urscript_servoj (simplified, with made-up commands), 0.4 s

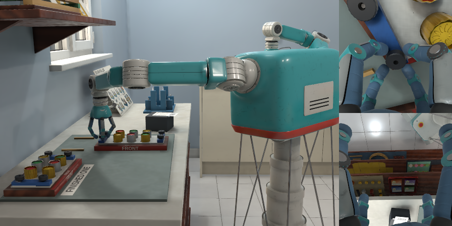R joints 82 81 -42 138 120 -102 -10, 281 -266 258, 0 0 -100, 0 100 0, 126, tips 0 -73 123, 72 0 123, 0 72 123, -72 0 123. L joints 69 75 -74 70 -83 78 -104, 514 521 62, 1 0 -100, -39 -92 0, 31, tips 0 22 122, 22 0 122, 0 -22 122, -22 0 123. Torso joints 394. Base. Camera -836 1260 457, 76 -62 -20, -63 -77 -2
right: servoj([1.4234, 1.4155, -0.7320, 2.4009, 2.1011, -1.7739, -0.1663])
right: rq_move(0)
right: set_thumb([0.000, -0.073, 0.123])
right: set_index([0.072, 0.000, 0.123])
right: set_middle([0.000, 0.072, 0.123])
right: set_ring([-0.072, 0.000, 0.123])
left: servoj([1.1983, 1.3128, -1.2935, 1.2232, -1.4490, 1.3646, -1.8174])
left: rq_move(193)
left: set_thumb([0.000, 0.022, 0.122])
left: set_index([0.022, 0.000, 0.122])
left: set_middle([0.000, -0.022, 0.122])
left: set_ring([-0.022, 0.000, 0.123])
set_torso([0.394])
set_base([0.000, 0.000, 0.0000])

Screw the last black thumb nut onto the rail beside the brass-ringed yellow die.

right: servoj([1.4244, 1.4146, -0.7322, 2.4004, 2.1015, -1.7746, -0.1655])
left: servoj([1.2342, 1.3167, -1.3528, 1.2198, -1.4181, 1.3465, -0.8740])
left: rq_move(185)
left: set_thumb([0.000, 0.023, 0.123])
left: set_index([0.023, 0.000, 0.123])
left: set_middle([0.000, -0.024, 0.123])
left: set_ring([-0.023, 0.000, 0.124])
